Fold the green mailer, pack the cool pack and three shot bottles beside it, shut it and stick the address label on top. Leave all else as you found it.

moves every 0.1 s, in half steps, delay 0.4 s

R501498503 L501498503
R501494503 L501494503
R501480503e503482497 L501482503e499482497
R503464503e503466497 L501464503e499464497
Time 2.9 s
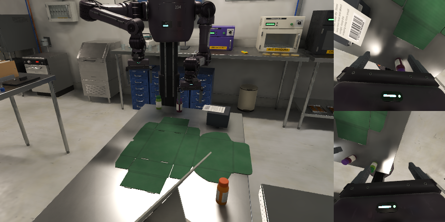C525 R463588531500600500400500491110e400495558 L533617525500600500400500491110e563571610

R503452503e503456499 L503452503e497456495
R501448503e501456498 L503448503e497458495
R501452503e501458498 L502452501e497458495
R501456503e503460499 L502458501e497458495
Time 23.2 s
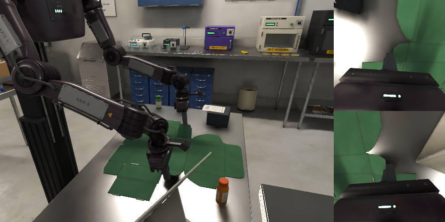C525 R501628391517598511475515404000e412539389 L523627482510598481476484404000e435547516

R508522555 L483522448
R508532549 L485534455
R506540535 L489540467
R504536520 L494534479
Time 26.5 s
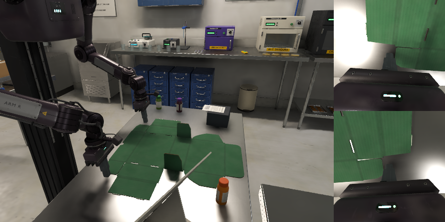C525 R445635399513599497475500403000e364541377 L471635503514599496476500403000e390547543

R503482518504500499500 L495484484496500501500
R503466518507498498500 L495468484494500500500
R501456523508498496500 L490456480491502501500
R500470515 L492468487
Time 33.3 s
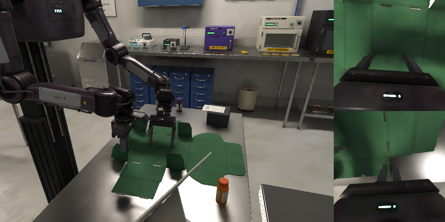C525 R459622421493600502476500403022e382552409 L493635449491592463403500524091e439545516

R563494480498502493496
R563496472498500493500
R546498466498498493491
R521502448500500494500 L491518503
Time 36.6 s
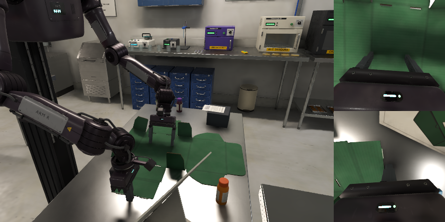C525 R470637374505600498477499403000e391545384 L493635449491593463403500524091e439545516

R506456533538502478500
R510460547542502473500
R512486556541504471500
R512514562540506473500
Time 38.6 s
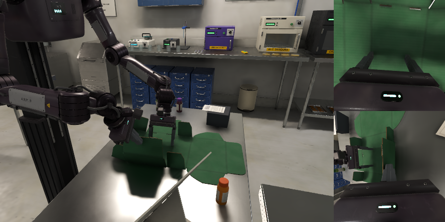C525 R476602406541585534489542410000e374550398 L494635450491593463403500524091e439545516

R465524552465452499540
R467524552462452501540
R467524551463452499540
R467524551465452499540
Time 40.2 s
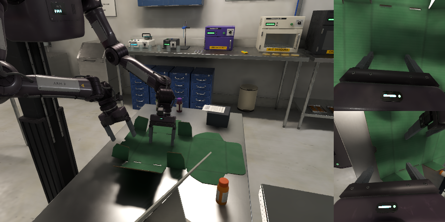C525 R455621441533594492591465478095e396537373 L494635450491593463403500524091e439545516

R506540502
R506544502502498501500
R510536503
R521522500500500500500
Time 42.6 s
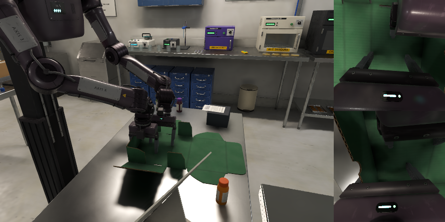C525 R476636438499600500597501478094e414541399 L494635450491593463403500524091e439545516

L594504536534496479500
L582504538529496482500
L561504544521496488500
L538502554511498493500
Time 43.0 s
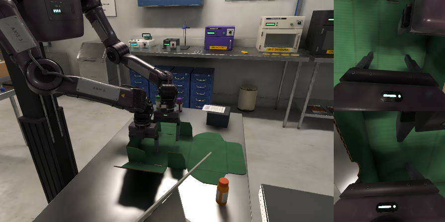C525 R476636438501600500597499477095e413541398 L501631453498597474403504523091e442543516

L518502556
L506502535
L503502511
L500502500
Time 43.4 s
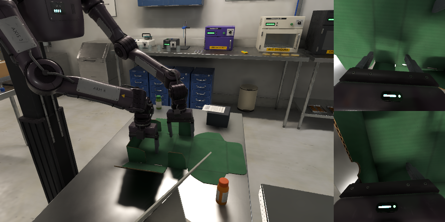C525 R476636438501600500597499477095e413541398 L519632461511599495403511522091e452537513

hold
L498500499
L489498503502500501500
L480494504
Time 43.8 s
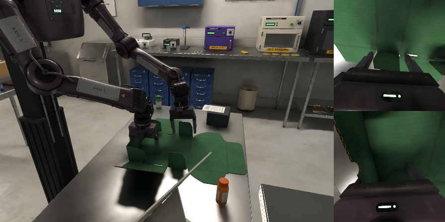C525 R476636438502600500597498477095e413541398 L522632469512599497403512522091e452537517

L478480504
L475468505501500504500
L466460508501500509497
L457458512503500511500
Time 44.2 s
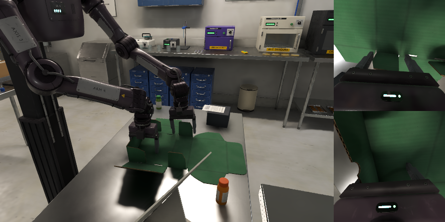C525 R476636438502600500597498477095e413541398 L520632469512599497403512522091e451538518

L447462515504500514500e461522496
L438470516505500516500
L434482517504500514500
L434492515503500511500
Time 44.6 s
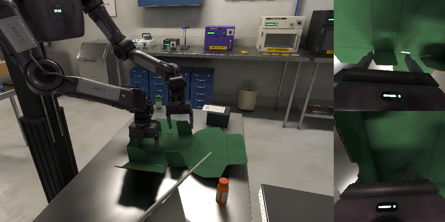C525 R476636438502600500597498478095e413541398 L517624469511599497403511522093e447541522

L436504516503500509500
L445514514
L455522511
L464526508501500504484
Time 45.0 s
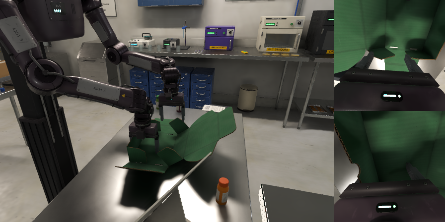C525 R476636438502600500597498478095e413541398 L506616472504600499402504522090e437546522

L480526504
L497526503500500506473
L504524501
L504526501502500507465
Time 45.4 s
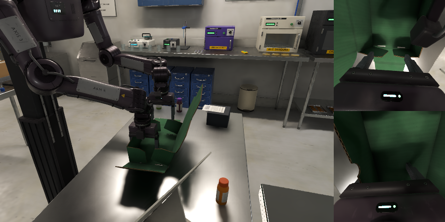C525 R476636438502600500597498478095e413541398 L494616475502600500402502522090e428549524

L502522501
L499518502
L504518499
hold
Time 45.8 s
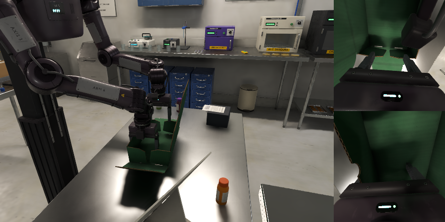C525 R476636438502600500597498478095e413541398 L492618475503600500402503522076e427549526

L504516499
hold
R490512497
R490476499
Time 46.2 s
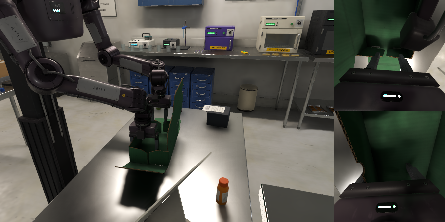C525 R477636438502600500597498477095e413541399 L491619475499600501402499522054e428549524

R492432500
R500400500
R499402497501502504497
R498428493502506501500
R504450493503510497500e481514526
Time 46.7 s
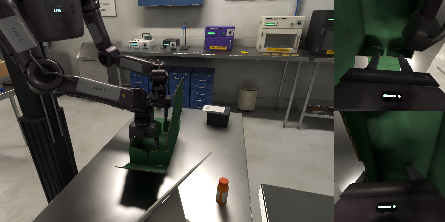C525 R475635438499600500598501478095e413542398 L492619475499600501402499522054e428549524

R502464480503516497500e450532558
R495478456506532494492e427536553
R489490434509548490484e416530520
R494492420512556487500e418522501
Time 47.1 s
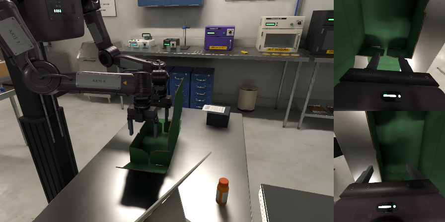C525 R476615438498600502597502476095e412542399 L492619475499600501402499522054e428549524

R495492417512560487491e426514489
R497490417513560485500
R499490418513560485492
R498490420512560487500
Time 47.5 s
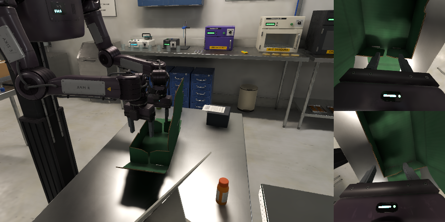C525 R475610429504600507589500454076e397549408 L492619475499600501402499522054e428549524

R496492419514560488495
R495498415519558491500
R497504411526556496500
R497514411535550503500
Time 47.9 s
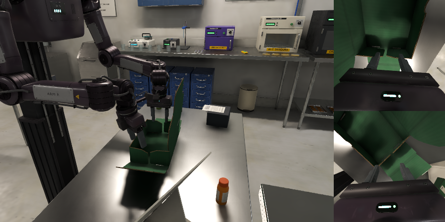C525 R474608411519597512559498419059e383551405 L492619475499600501402499522054e428549524

R497522415539544508500
R498524426539538508500
R498526439537532508500
R499538464532522504500
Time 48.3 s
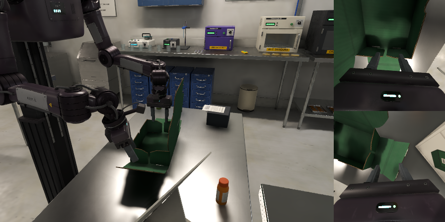C525 R473607391531594515518510402054e378552407 L492619475499600501402499522054e428549524

R501548490528514498500
R503550516522508496500
R508542536514502496500
R512524554507500498500
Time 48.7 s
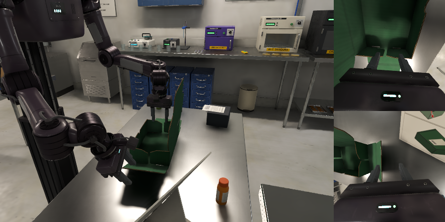C525 R473613375533588534487540409054e393549401 L492619475499600501402499522054e428549524

R513510565
R515500574
R515494578
R518486590e490510566
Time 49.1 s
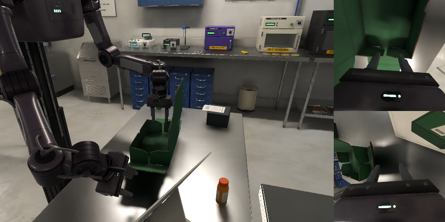C525 R474623376538580546483555419054e396548396 L492619475499600502402499522054e428549524

R515474572e492506560
R513472559
R511474552
R512482556503500499500
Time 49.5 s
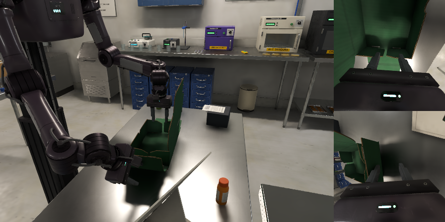C525 R476623391538580547483556419054e394550406 L492619475499600502402499522054e428549524

R512490561
R512496561501500498500e479502521
R511500558497502497503e471502514
R508506547492500500500
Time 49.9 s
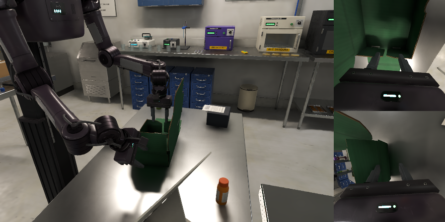C525 R480617405538580547483556419054e392551417 L492619475499600501402499522054e428549524

R505510531487500502500
R503516516478502504500
R502524507470502503490
R501526503466502502500
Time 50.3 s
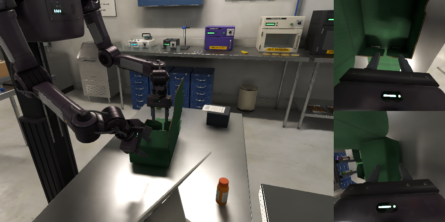C525 R482616417539579546483556419054e388551422 L492619475499600502402499522053e428549524

R500526500465502499488
R499526497463502497500
R495528494464502495500
R497532497468502494500
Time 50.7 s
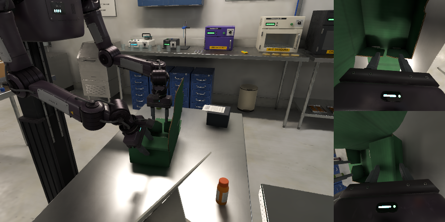C525 R483619421538586533481543412057e380551422 L492619475499600501402499522053e428549524

R497532495470502495500
R500534494477500495500
R502536494484500497495
R502526494490500499500
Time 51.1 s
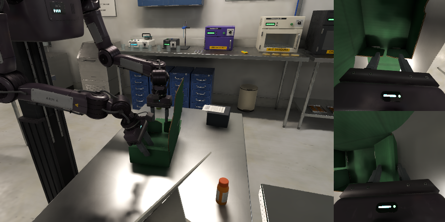C525 R483623421541591508480518404045e374552410 L492619475499600501402499522054e428549524

R500512494496500501482
R498504487
R497500484500500500470
R498496485
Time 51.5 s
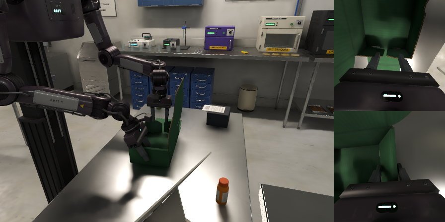C525 R483630421545589493480502402045e376551404 L492619475499600501402499522054e428549524

R499494491500500500491
hold
hold
hold
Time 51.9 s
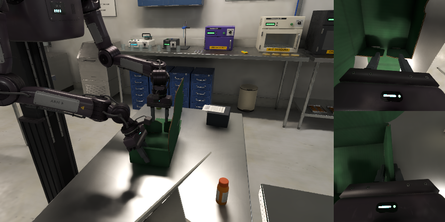C525 R483632418544589491479500402016e376551403 L492619475499600501402499522054e428549524

hold
R501512496
R499524496
R499530496
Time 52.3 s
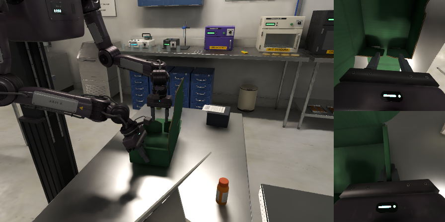C525 R482631417544589490479500402009e376551403 L492619475499600501402499522054e428549524

R497538495
R497540495
R495540494501500504504
hold
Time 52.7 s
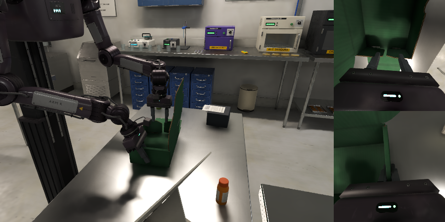C525 R483632417545589491479500402010e376551403 L492619475499600501402499522053e428549524

R495538494
hold
R497532495
hold
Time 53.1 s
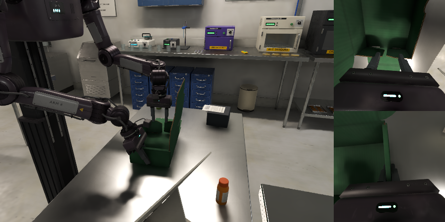C525 R483633417546589491480500402010e377551403 L492619475500600501402500522053e428549524

hold
hold
hold
R500536494
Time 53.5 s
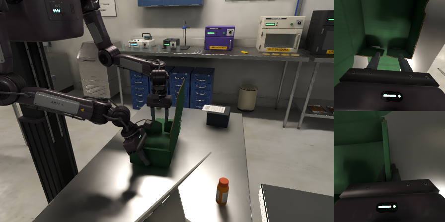C525 R482634417543590491480500402014e378551404 L492619475500600501402500522053e428549524

R500542494
R500544494
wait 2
R501530496497500495494 L499490502500498500500
R501520496 L500464506500492500495
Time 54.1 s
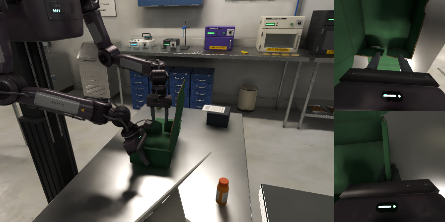C525 R482634417542590492480501402014e378551404 L492619475500600500402500522053e428549524

R501518496 L508460515499474497500
R501518496 L506478527499454497489
L506492535499444497500
L507500538497440497494
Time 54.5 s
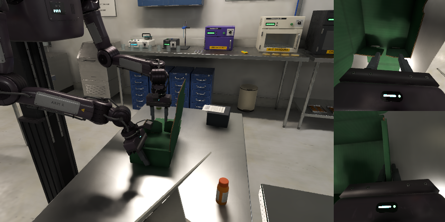C525 R482634417541591492480500402014e378551404 L491617476500600500402500520053e427550524

L509502538497438497500
L509502537499438497494
L510506541499440497500
L508510549499440497490
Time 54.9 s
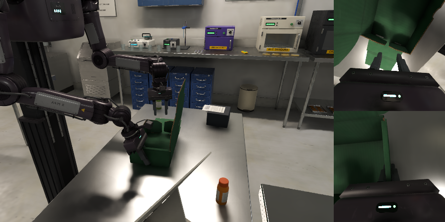C525 R482634417541591492480500402009e377551404 L493612481501600499400501491042e420551521

L509516559499438497500
L509524570498438499490
L508532580498440499500
L507538586498444499490
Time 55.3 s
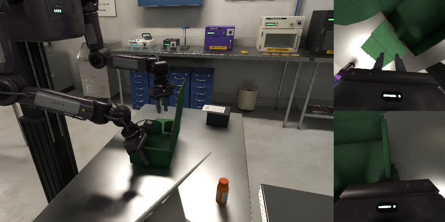C525 R482634417541591492480500402009e377551404 L495613491504600499419503441023e415552524

L507538578498450499500
L504538560498460499500
L502522532498478499500e510498522
L501506509e519496533
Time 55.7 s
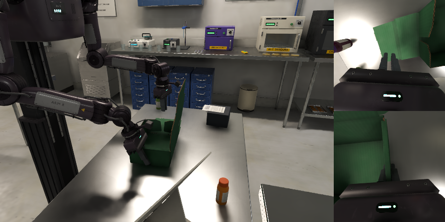C525 R482634417541591492480500402009e377551404 L497619508505600499454502411003e411552528

Le524492537
Le526490538
Le529488541
L501500498e532486544
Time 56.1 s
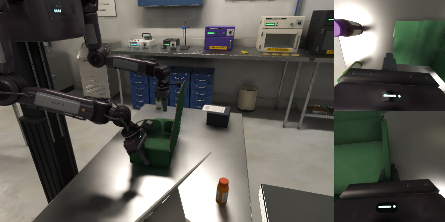C525 R482634417541591492480500402009e377551404 L498625519505600499478500403000e411551532

Le536482545
L501502498e536478545
L499526502500496500500e527482534
L498554506499494502500e516490516
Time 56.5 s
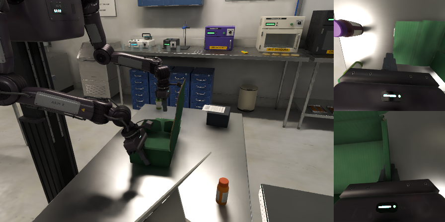C525 R482634417541591492480500402009e377551404 L498625518506600499477500403000e416549541

L499556504500496500500
L500540500
L498522493
L497506484
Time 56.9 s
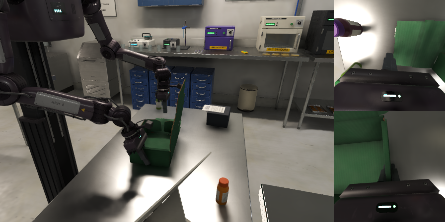C525 R482634417541591492480500402009e377551404 L498630519505600499479500402000e423545550

L496504478
L494504473
L495498477493500502500
L495490482487500502500
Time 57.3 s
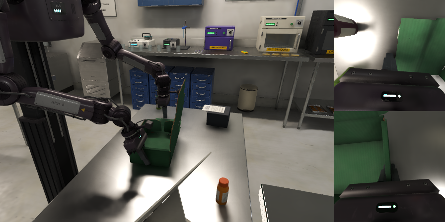C525 R482634417541591492480500402009e378551404 L498637520505600500480501402000e425544550

L496476480477502501500e494498506
L495462477465500499500e489496513
L492456466457498497500
L489458455452498493500
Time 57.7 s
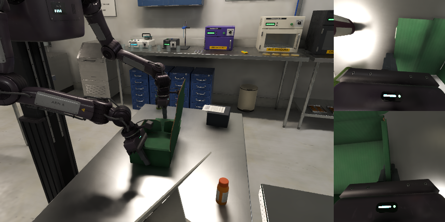C525 R482634416541591491480500402009e378551404 L498636518505600498481499402000e425545549

L486480445450496493500
L484510438452494493500
L488532446460492494500
L484546445466494494500
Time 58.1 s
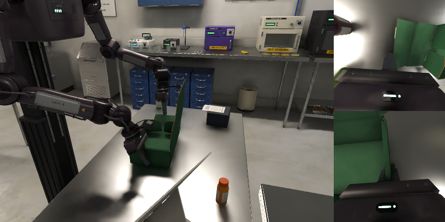C525 R482634416541591491480500402009e378551404 L498628515507596474481475405000e422544552

L477524438480498498500
L473482431493502502500
L473458426499502502500
L476456436504500501540
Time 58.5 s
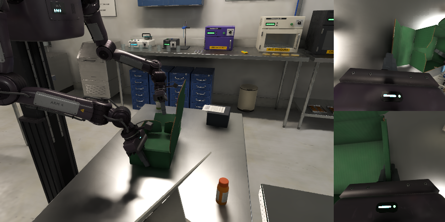C525 R482634414541591491479500402009e378551403 L497628508516583446484449416000e417545551

L481462442497504501540
L486484464493502502540
L489500476491502503540
L494502486492500504540
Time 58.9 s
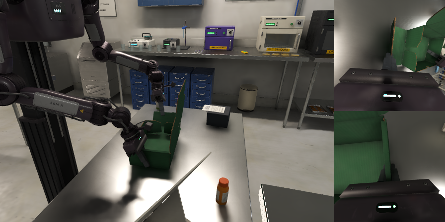C525 R482634414541591491479500402009e377551403 L495624501518581445484447417000e412547549

L499500496495498503530
hold
L500500500498500499500
L501498498
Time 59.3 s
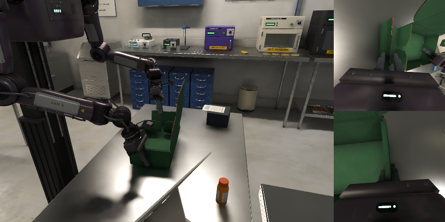C525 R482634415541591492480500402009e378551403 L493619494517582445482447417030e410547548

L503492476
L509482446496500501500
L505482430
L496488427496500501500
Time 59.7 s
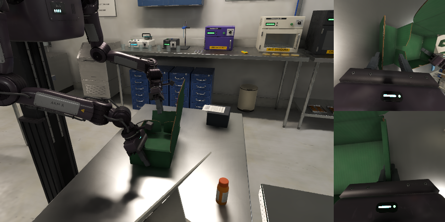C525 R482634415541591492480500402009e378551403 L493619494517581444483446418053e410547547

L487496433496500499500
L489500440499498496503
L500504454506498495500
L514506469511500497500
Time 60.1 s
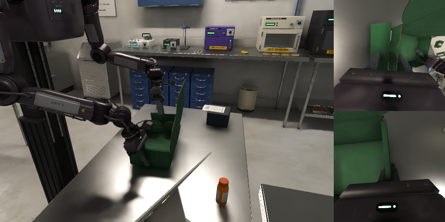C525 R483634415541591491480500402009e378551403 L494616483516580442484444418053e411549544

L514512481518500495500
L507520492526498491494
L499524497531496489500
L497522501532496485489
